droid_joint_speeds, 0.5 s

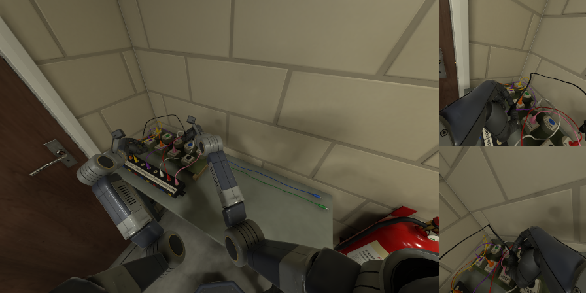R joints -36 47 18 69 -6 -46 63, 685 114 207, 37 79 -49, 91 -42 2, 1, tips 18 35 106, 19 57 107, 6 45 65, -10 42 58, -22 42 52. L joints -19 37 49 102 7 -70 24, 621 276 205, 61 -52 -60, -70 -70 -10, 2, tips 19 -34 106, 19 -57 108, 7 -45 64, -10 -42 57, -22 -41 52. Torso joints 605. Base. Camera 119 -6 624, 75 -6 -66, -8 -100 0

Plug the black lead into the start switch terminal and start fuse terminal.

[0.01, -0.22, 0.01, -0.26, 0.10, 0.52, -0.03, 1.00, 0.000, 0.000, 0.000, 0.000, 0.000, 0.000, 0.000, 0.000, 0.000, 0.000, 0.000, 0.000, 0.000, 0.000, 0.000, -0.11, -0.54, 0.14, -0.25, 0.53, 0.67, -0.21, 1.00, 0.000, 0.000, 0.000, 0.000, 0.000, 0.000, 0.000, 0.000, 0.000, 0.000, 0.000, 0.000, 0.000, 0.000, 0.000, 0.000, 0.000, 0.000, 0.000]
